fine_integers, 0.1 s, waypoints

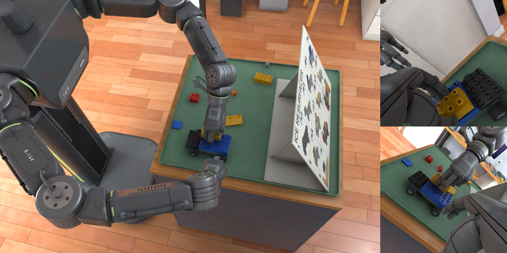R 587 -194 121, 0 1 -100, 3 100 1, 76, tips 12 -5 104, 20 84 105, 5 83 105, -9 34 55, -18 32 50. L 552 -23 80, 0 0 -100, 3 100 0, 27, tips 12 -18 104, 20 -57 105, 5 -58 105, -9 -36 47, -18 -35 43. Base. Camera 691 -512 958, -21 48 -85, 97 24 -10
58707,-19380,12097,498,31387,95,7572,1207,-478,10413,1992,8367,10541,505,8340,10520,-870,3363,5546,-1824,3243,5033,55174,-2333,8031,-437,-31408,-42,2665,1215,-1839,10421,2013,-5742,10507,517,-5786,10490,-883,-3587,4672,-1828,-3480,4263,0,0,0

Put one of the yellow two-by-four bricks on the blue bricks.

58696,-19319,12108,497,31388,104,7485,1215,-470,10416,1982,8291,10536,500,8360,10519,-878,3376,5490,-1797,3238,5036,55065,-2261,7538,-407,-31341,-80,1286,1337,-3582,10001,1901,-4828,10267,519,-5073,10230,-807,-3523,4718,-1766,-3382,4365,20,-32,5
